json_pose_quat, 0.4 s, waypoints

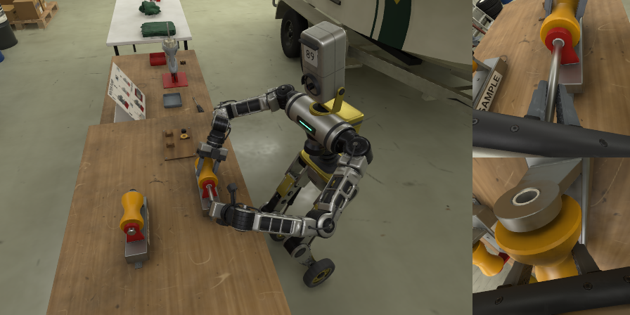R 528 -72 111, 49 31 -82, -87 26 -43, 52. L 571 93 118, 8 -84 -53, -83 23 -50, 15. Base. Camera 844 754 961, -36 -66 -65, -88 48 1
{"right": {"position": [0.528, -0.072, 0.111], "rotation": [0.300, -0.609, 0.733, -0.041], "gripper": 0.052}, "left": {"position": [0.571, 0.093, 0.118], "rotation": [0.197, 0.434, -0.760, 0.442], "gripper": 0.015}, "base": [0.000, 0.000, 0.000]}

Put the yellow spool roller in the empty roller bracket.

{"right": {"position": [0.527, -0.072, 0.113], "rotation": [0.302, -0.609, 0.732, -0.040], "gripper": 0.042}, "left": {"position": [0.566, 0.075, 0.119], "rotation": [0.196, 0.435, -0.759, 0.443], "gripper": 0.000}}
